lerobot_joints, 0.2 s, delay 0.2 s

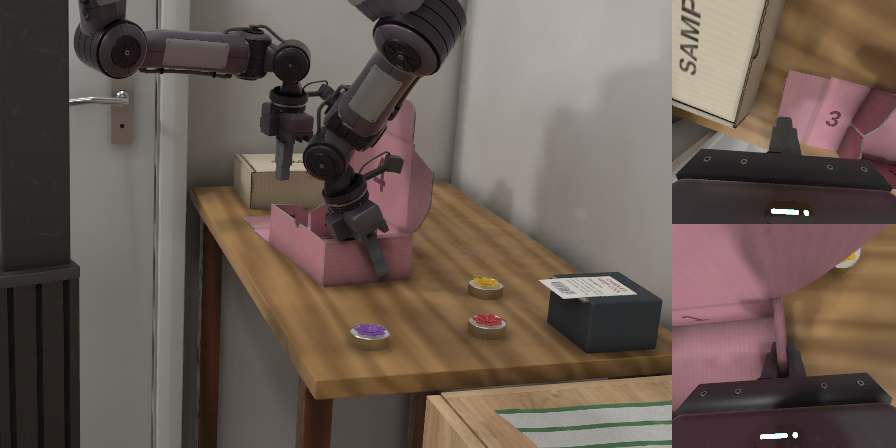R joints 49 22 -105 81 -29 -55 -44, 438 -63 27, 45 -7 -89, -17 -99 0, 9. L joints 8 9 8 79 -43 -86 34, 478 296 88, 1 8 -100, 0 -100 -8, 0. Torso joints 945. Base. Camera -569 -1399 581, 55 79 -28, 83 -55 6
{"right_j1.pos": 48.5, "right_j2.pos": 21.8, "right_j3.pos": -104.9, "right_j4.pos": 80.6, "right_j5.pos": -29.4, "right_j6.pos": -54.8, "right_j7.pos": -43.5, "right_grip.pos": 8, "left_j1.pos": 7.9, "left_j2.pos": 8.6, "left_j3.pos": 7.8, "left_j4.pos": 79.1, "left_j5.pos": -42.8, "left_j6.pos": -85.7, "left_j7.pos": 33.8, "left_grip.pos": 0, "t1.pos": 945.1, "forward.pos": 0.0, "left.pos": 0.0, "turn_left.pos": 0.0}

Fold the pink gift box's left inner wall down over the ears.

{"right_j1.pos": 48.5, "right_j2.pos": 21.5, "right_j3.pos": -105.8, "right_j4.pos": 80.3, "right_j5.pos": -28.1, "right_j6.pos": -55.1, "right_j7.pos": -43.6, "right_grip.pos": 6, "left_j1.pos": 11.1, "left_j2.pos": 17.2, "left_j3.pos": -2.6, "left_j4.pos": 66.1, "left_j5.pos": -39.1, "left_j6.pos": -71.5, "left_j7.pos": 27.5, "left_grip.pos": 0, "t1.pos": 945.0, "forward.pos": -0.1, "left.pos": 0.0, "turn_left.pos": 0.0}
